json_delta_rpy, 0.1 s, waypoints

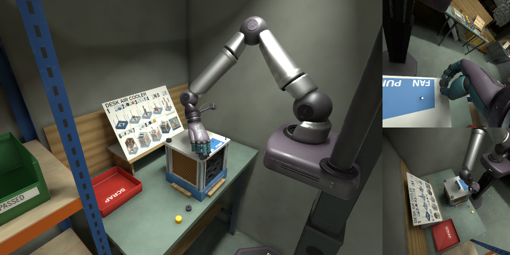R 382 180 251, 1 0 -100, -87 48 -1, 19, tips 14 29 124, 24 64 125, 6 62 125, -10 40 62, -21 39 57. Base. Camera -19 760 735, 55 -70 -46, -78 -62 1

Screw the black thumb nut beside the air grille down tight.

{"arm": {"position": {"x": -0.9, "y": -0.5, "z": 0.4}, "rotation": {"roll": 0.5, "pitch": 0.3, "yaw": -28.2}, "grip": 0.05, "thumb": {"thumb_x": 2.7, "thumb_y": 17.6, "thumb_z": -5.0}, "index": {"index_x": -1.2, "index_y": -6.8, "index_z": -2.0}, "middle": {"middle_x": -0.2, "middle_y": -8.0, "middle_z": -3.1}, "ring": {"ring_x": 0.0, "ring_y": 0.0, "ring_z": -1.3}, "little": {"little_x": 0.2, "little_y": 0.5, "little_z": -1.6}}, "base": {"forward": -0.1, "left": 0.7, "turn_left": 0.0}}
